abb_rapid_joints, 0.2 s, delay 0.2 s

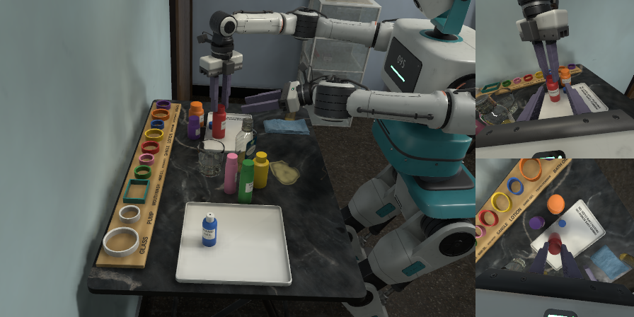R joints 90 19 -83 53 86 -96 -94, 608 -173 121, 0 0 -100, -79 -62 0, 31. L joints 86 -11 -110 95 15 -88 -71, 520 -165 133, 92 -20 -35, -21 -98 -1, 54. Torso joints 273. Base. Camera 610 980 710, -5 -82 -56, -100 2 7
T_ROB_R: MoveAbsJ [90.1,18.9,-82.9,53.0,85.7,-96.1,-94.3], vmax, fine, tool0;
T_ROB_R: g_MoveTo 30.9;
T_ROB_L: MoveAbsJ [86.2,-11.1,-109.7,94.9,15.3,-88.5,-71.3], vmax, fine, tool0;
T_ROB_L: g_MoveTo 54.3;
Set_torso [272.8];
Set_base [0.0,0.0,0.0];

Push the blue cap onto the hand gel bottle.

T_ROB_R: MoveAbsJ [89.8,18.9,-82.8,53.1,85.5,-95.7,-96.5], vmax, fine, tool0;
T_ROB_R: g_MoveTo 19.0;
